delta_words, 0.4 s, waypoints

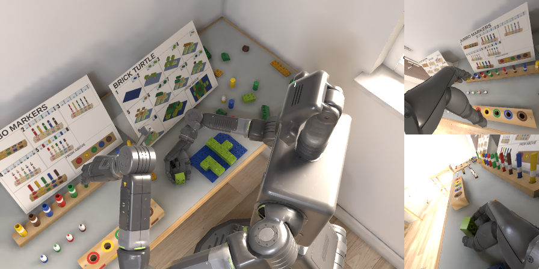R -26 1433 715, 26 48 -84, -96 2 -28, 23, tips 15 21 125, 15 73 125, 7 45 64, -9 42 57, -20 41 49. L -212 1120 554, 0 100 0, 95 0 -32, 96, tips 15 12 123, 21 -106 124, 4 -106 125, -13 -107 122, -28 -104 102. Base. Camera 1455, 3 85 53, 100 -4 0

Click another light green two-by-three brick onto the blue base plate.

R right 2 down 4 near 1 tipnear 1 tipright 1 open 8t500494500i500505500m500499510r501498506l498498512 L away 1 B500500500
